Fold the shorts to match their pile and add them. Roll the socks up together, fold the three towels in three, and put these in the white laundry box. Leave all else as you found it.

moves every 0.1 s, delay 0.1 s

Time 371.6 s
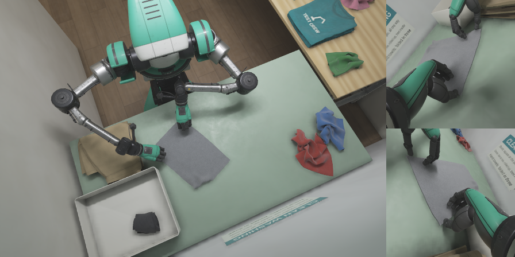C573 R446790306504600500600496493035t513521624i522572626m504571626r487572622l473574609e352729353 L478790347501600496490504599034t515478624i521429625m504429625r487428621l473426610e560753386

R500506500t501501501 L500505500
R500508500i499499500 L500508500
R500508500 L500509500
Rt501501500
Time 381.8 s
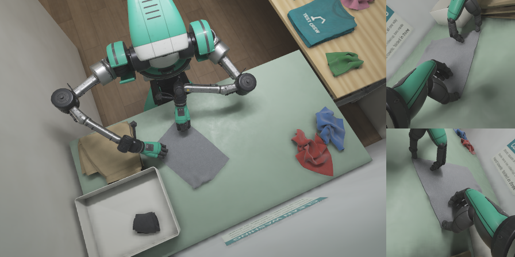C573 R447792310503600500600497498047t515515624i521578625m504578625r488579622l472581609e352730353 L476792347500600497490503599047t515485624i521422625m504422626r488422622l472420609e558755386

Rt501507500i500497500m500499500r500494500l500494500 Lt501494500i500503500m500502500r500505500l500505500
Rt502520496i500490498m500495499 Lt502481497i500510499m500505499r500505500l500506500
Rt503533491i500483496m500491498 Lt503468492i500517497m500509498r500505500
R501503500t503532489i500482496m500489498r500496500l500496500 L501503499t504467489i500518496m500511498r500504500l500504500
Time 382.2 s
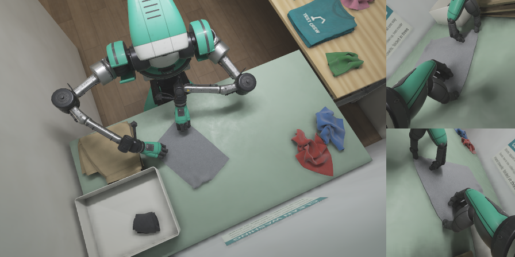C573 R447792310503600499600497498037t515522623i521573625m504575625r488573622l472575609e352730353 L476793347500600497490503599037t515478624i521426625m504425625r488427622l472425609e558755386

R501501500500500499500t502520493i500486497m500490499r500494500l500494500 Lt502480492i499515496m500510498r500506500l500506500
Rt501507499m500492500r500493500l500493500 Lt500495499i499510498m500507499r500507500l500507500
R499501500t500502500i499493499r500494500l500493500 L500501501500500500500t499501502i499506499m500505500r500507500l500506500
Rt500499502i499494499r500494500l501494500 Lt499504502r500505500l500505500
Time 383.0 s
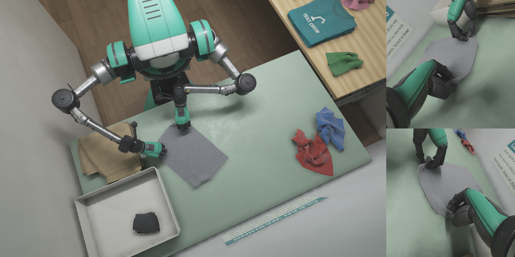C573 R448792310504600500600496498005t516542621i521561624m504563624r488560622l473562609e352730353 L476793346501600495490505599007t516460621i521439625m504436625r488439622l472438609e558755386

Rt500502499i499496499m500496499 Lt501494498i500506498m500505499r500502500l500502500
Rt500506498i499494499m500496499r500498500 L500502501500500500500t501491497i500507498m500505499
R499502499500500500500t501514494i499490497m500494498l500499500 L501502500500500500500t502484493i500511496m500507498r500502500l501502500
R499502499500500499500t502516493i500490496m500494498 Lm500507498
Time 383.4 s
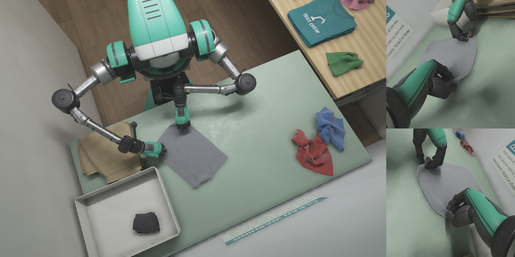C573 R448793310505600500600495498004t516541621i521559624m504561624r488558622l473560609e352731353 L476793346500600494490506599004t516459621i521441624m504438625r488441622l472440609e558755386

Rt502514494l500499500 L501502501500500500500
Rt502512496i500491497r500499500l500499500 Lt501487495i499510497r500502500l500501500
Rt501509497i499492498m500496499l500499500 Lt501489496i499509498
Rt501512495i499490497m500495499l500499500 Lt501487495i499510497l500501500
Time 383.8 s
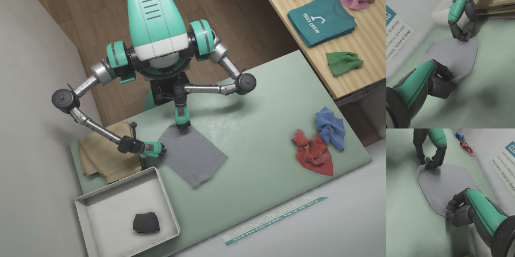C573 R448793310507600500600493498001t516543621i521559624m504560624r488557622l473559609e352731353 L476793346500600493490507599003t516458621i521441624m504439624r488443622l473442609e559755386

Rt502521489i499484494m500491497r500498499l500498500 Lt502477489i499516494m501509497r500502499l500501500
R500502499t503523489i499483494 L501502500t503476487i499517493m501510496l500502500
Rt503523488i499483493 Lt503476487
Rt503524488i499483493m501491497r500499500l500499500 Lr500502500
R500502499i500482493r500498500l500498500 L500501500t503476487i499518493
Rt504525487
Ri499481492m501490496 Li500518493m500510497
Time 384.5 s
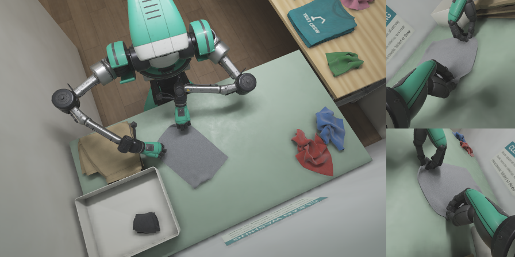C573 R448792310507600500600493498000t516544621i520558625m504558625r488554621l472556609e352731353 L476793346500600493490507599001t516457621i520441625m505440624r488444622l473444609e559755386

R499501500i498481492r500499500l500499500 L501501500t503475488r500502499l500501500
Rm500490496 Lt503475487m500510496
L501501500t503474487i499519493m500510496l500501500
Rt503526487r500499500 Lm500511496r500502500l500501500
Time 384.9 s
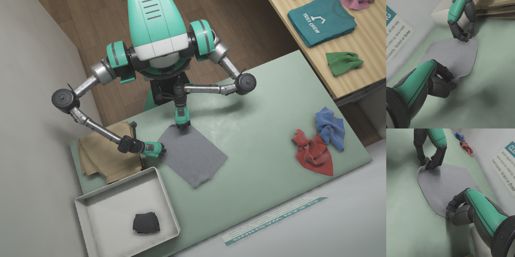C573 R449792310507600500600493498000t516543622i521558625m504558625r488553621l472554610e352731353 L476793346500600494490506599001t517457622i521442625m504441625r487445622l473445609e558755386

Li500519492
Rt503526486m501490496l500499500 Lt504473486i501520492r500503500l500501500
Ri499480492 Ll500501500
Rr500499500 Lt503472485m501511495l500501500
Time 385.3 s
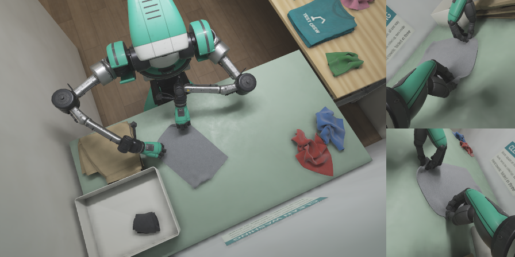C573 R448792310507600500600493498000t517544622i521558625m504558625r488552621l472554610e352731353 L476793346500600494490506599001t517458622i522442625m504442625r487446622l472446609e559755386

Rt502526486 Ll500501500
Ri494482492m500490496l500499500 Lm501511495
Rt502517490r500499500
Rt503513493l500499500
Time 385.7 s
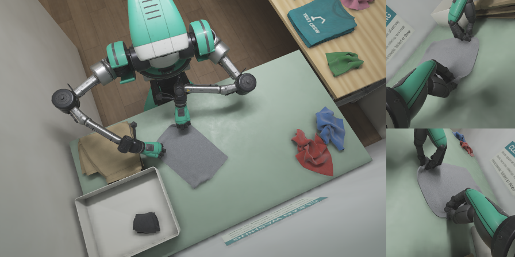C573 R448792310507600500600493498000t517553618i525550623m504555625r488551621l472553609e352731353 L476793346500600494490506599001t517458622i522443626m504442625r487447622l472447609e559755386

Rr500499500l500499500
Ri497488495
R500497499t504509495i497490496m501495498
R500492499t502497501i498497498m501499499r500504500l500504500
R500490500t501482506i498506501m500506501r500508500l500506500
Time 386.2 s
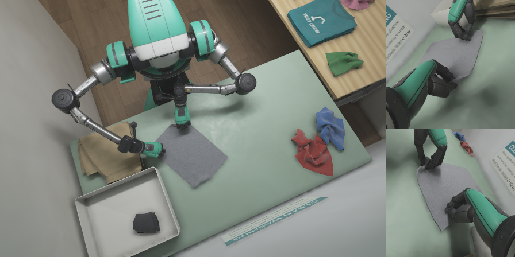C573 R448792310506600500600494498000t514557617i523549624m504552624r488550621l472552610e352731353 L476793346500600494490506599001t517458622i522443626m504442625r487447622l472447609e559755386

R499493501t501472507i500513501m500508500r500512500l499516500
Rt500467507i501518503m500513501r500515500l500514500
R498499500t501466507i501523504m500517502r500516500l500516500
R498499500t500471503i500521502m500520502l500513500
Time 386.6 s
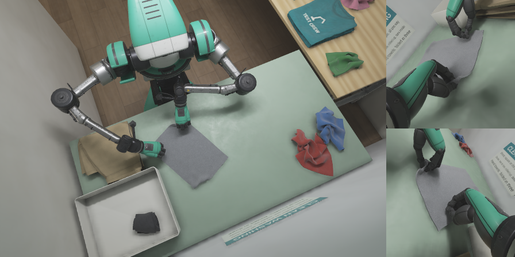C573 R448789310506600500600494498000t514544620i522559624m503559624r488562621l472566610e351730354 L476793346500600494490506599001t517458622i522443626m504442625r487447622l472447609e559755386

R497499500i499511500r500511500l501511500
R497499500t500493500
R497499500t501498501i499501499
R497499500i499500499
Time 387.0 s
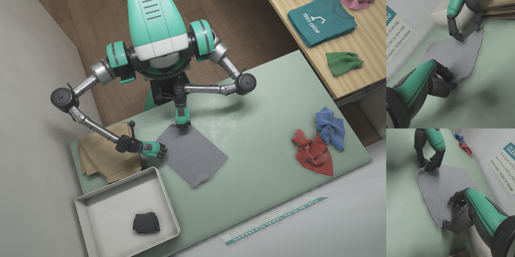C573 R447789310506600500600494498047t514516623i522578626m503578626r488577621l473580610e351730355 L476793346500600494490506599001t517458622i522443626m504442626r487447622l472447609e559755386

R496499500
R496500500
R497500500
R498500500
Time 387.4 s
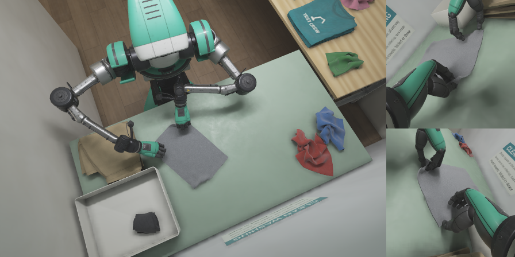C573 R445789310506600500600494498048t515515624i521578625m503579626r488579621l473580610e350731356 L476793346500600494490506599001t517458622i522443626m504442626r487447622l472447609e559755386

R499500500500500501500
R499501501
R500504501e500497500
R500508500
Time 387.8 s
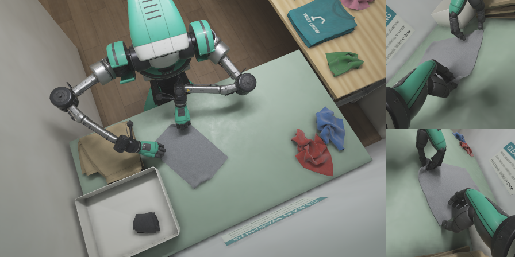C573 R445789310506600500600494498048t515515624i521578625m503579626r488579621l473580610e350731356 L476793346500600494490506599001t517458622i522443626m504442626r487447622l472447609e559755386

R500511500
R500511500
R500506500
hold
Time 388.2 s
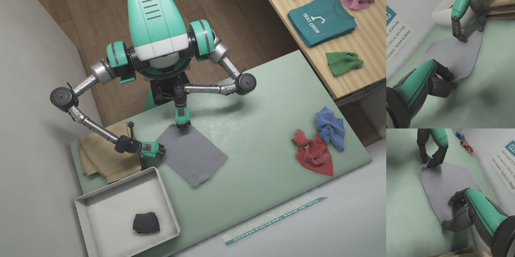C573 R445792310505600500600495498048t515515624i521578625m503579626r488579621l473580610e350731355 L476793346500600494490506599001t517458622i522443626m504442626r487447622l472447609e559755386

hold
Rt500502501i500498500m501498500r500499500
Rt501508500i500496500r500494500l500494499
Rt501521497i500490499m500494499
Rt503533491i500484497m500491498r500495500l500495500
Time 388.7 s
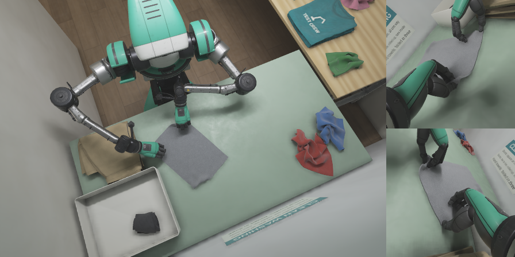C573 R445792310505600499600495498046t515516624i521577625m504577626r488577621l473579610e350731355 L476793346500600494490506599001t517458622i522443626m504442626r487447622l472447609e559755386

R501505500501500498500t503532489i499483496m500489497r500495500l500496500
Rt502517494m500490498r500493500l500494500
Rt500500502i500495500m500494500r500493500l500493500
Rt499495503i500497500r500495500l500495500
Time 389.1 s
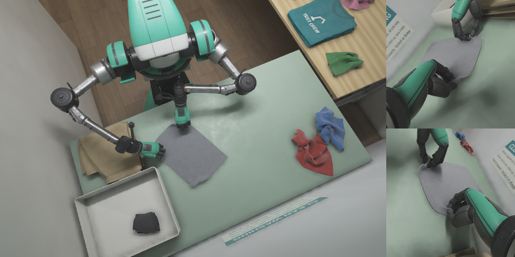C573 R445793310506600500600494498004t517546617i520563623m504567623r488569621l473571609e350731355 L476793346500600494490506599001t517458622i522443626m504442626r487447622l472447609e559755386

Rt499491504i500499500m500499501r500499500l500498500
R499502500500500500500t498487505i500502501m500501501r500502500l500502500
Rt499485505i500505502m500502502r500503500l500503500
R499503500500500500500t499489503i500503501m500500501r500501500l500501500
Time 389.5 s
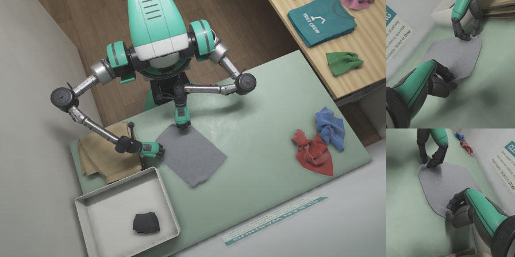C573 R445793310507600500600493498011t516539621i521563624m504566624r488566621l473567609e350731355 L476793346500600494490506599001t517458622i522443626m504442626r487447622l472447609e559755386

Rt499490503i501502501
Rt499494502i501499501m500497500r500498500l500497500
R499504499500500500500t500499501i500499500m500499500r500494500l500495500
R499504499500500499500t500508498i500495498m500497499r500494500l500495500
Rt501517494i499490497m500494498r500495500l500496500
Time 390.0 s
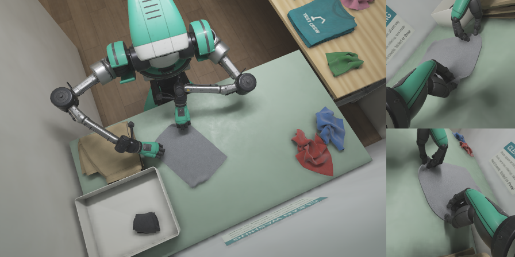C573 R445792310507600500600493498017t516534623i521565626m504566625r488566621l473567609e350731355 L476793346500600494490506599001t517458622i522443626m504442626r487447622l472447609e559755386

R500504500t502524490i499487496m500492497
R500503500500500499500t503522489i499487495m500491497
Rt503520490i500487495r500499500l500498500
Rt503519491r500499500
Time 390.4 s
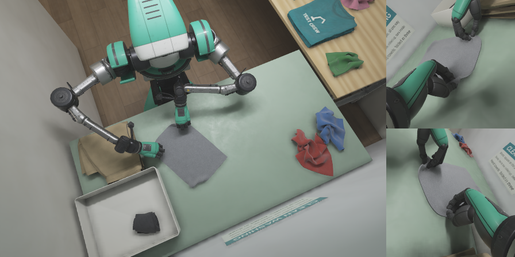C573 R446793310509600500600491498001t516544620i520560624m504561623r488560621l473562609e350732356 L476793346500600494490506599001t517458622i522443626m504442626r487447622l472447609e559755386

Rt502516493i500488496m500495499r500498500l500498500
R500502500t503520490i499485495m500494498
Rt503522489i499484494m500493498r500498500l500498500
Ri499483494r500498500
R501502500t503522488m501492497
Rt503523488l500499500
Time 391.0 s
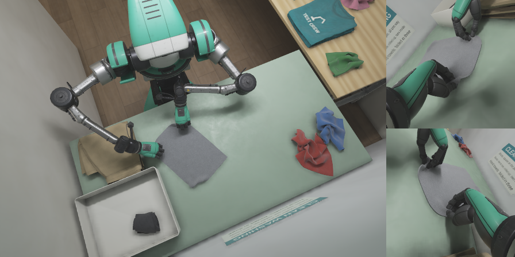C573 R445793310509600499600491498000t516545621i521560625m504560624r488557622l472559609e349732356 L476793346500600494490506599001t517458622i522443626m504442626r487447622l472447609e559755386

Ri499482493r500499500l500499500
Rm500492497
R500502500r500499500l500499500
hold
R500501500r500499500
Rt503524487
hold
Ri498481493
hold
Rm500491497
Rr500499500l500499500
L500501500
R500499499t504525487i500480492 L500498500
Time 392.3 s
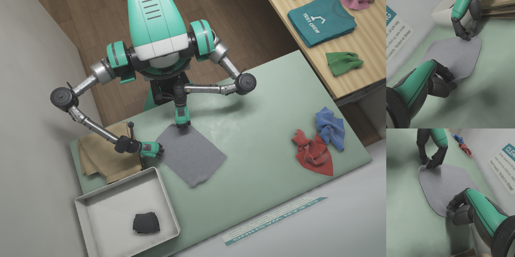C573 R446792310509600500600491498000t515545621i519560625m504559624r487555622l472557609e350732356 L476793346500600494490506599001t517458622i522443626m504442626r487447622l472447609e559755386

R500495499500500501500 L500495500
R500492499500500502500 L500492500499500499500e499493497
R501489500500501502500r500499500l500499500 L500489500r500502499
R502487500500502502500m501491496 L501487500500501500500
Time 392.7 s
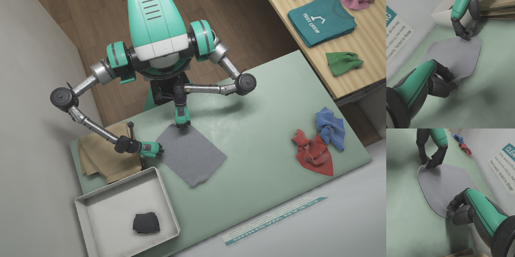C573 R446791310508600500600492498000t515545621i518561625m503558625r487554622l472556609e350731356 L476791346501600494490507599001t517458622i522443626m504442626r487447622l472447609e558754386

R503486499500503501500 L503486499
R504484499501503501500 L506484497501502500500
R505483499501504501500 L508482496501503500500
R507480498500504501500 L509481496
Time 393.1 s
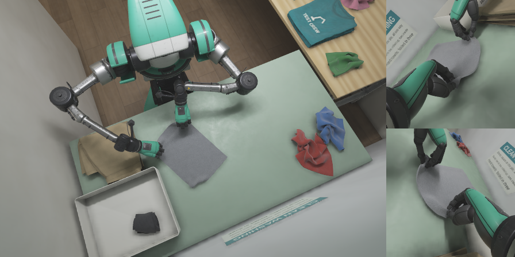C573 R447786310506600500600494495000t515545621i518561625m503558625r488553622l472555609e350729355 L477786345501600494491506599001t517458622i522443626m504442626r487448622l472447609e559751386

R507481498500503501500e504490497 L510481496501502500500m500511495
R504488499e503492498 L507488497
R501496500500501500500
Lt502471485
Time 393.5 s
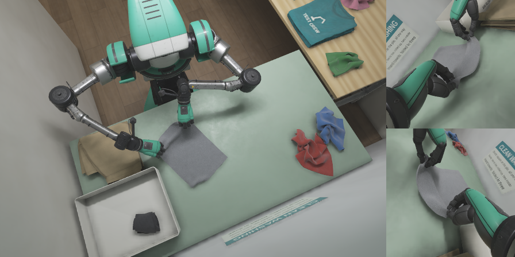C573 R449778309505600500599495491000t514545621i518561625m503558625r488553622l472555609e352726354 L481778344500600495495505600001t517458622i522443626m504443626r487448622l472447609e562748388

hold
Lm501511495l500501500
hold
R502493501500501501500 L504493499500501500500
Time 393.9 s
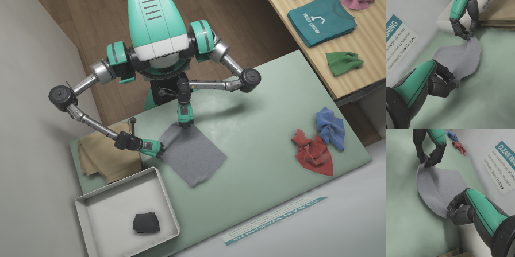C573 R449778309505600500599495490000t514545621i518561625m503558625r488553622l472555609e352726355 L481778343500600495495505600001t517458623i522443626m504442626r487448622l472447609e562748388

R504482502500504501500 L509481496501503500500e508488507
R506473504500506501500 L513473495501504500500
R507470505500506501500 L514470497501505500500
R506471506500506501500 L514472498501505499500
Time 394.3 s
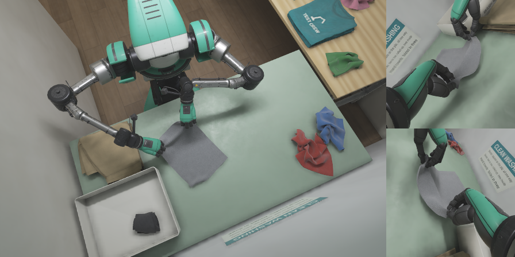C573 R451771310504600500599496484000t514545621i518561625m503558625r488553622l472555609e352724355 L485770342500600496499504600000t517458623i522443626m504443626r487448622l472448609e565745390

R506471506500506501500 L513471498501505499500
R506472507501506502500 L512472499501504500500t502471485
R506471508501506502500 L512472500501504500500
R506472508500506501500e504485502 L512472501501505500500
